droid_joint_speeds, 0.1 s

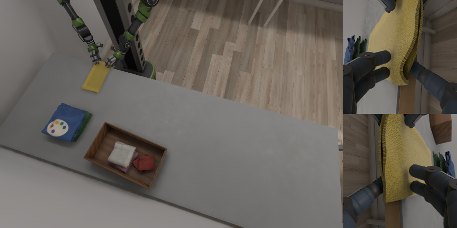R joints -51 -30 77 -1 -16 26, 271 -44 786, 77 53 -34, 40 0 91, 23, tips 0 -20 145, 12 20 147, -12 20 147. L joints -46 -30 77 9 -16 11, 273 51 785, 77 -53 -34, -41 0 -91, 20, tips 0 18 146, 12 -20 147, -12 -20 146. Torso joints 788. Base. Camera 887 732 1835, -33 -9 -94, -28 96 1

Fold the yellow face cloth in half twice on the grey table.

[0.01, -0.02, 0.03, 0.02, -0.02, -0.03, 0.89, 0.000, 0.015, 0.000, 0.000, -0.014, 0.000, 0.000, -0.013, 0.000, -0.04, -0.02, 0.03, -0.08, -0.01, 0.11, 0.91, 0.000, -0.017, 0.000, 0.000, 0.014, 0.000, 0.000, 0.013, 0.000, 0.000, 0.000, 0.000, 0.00]
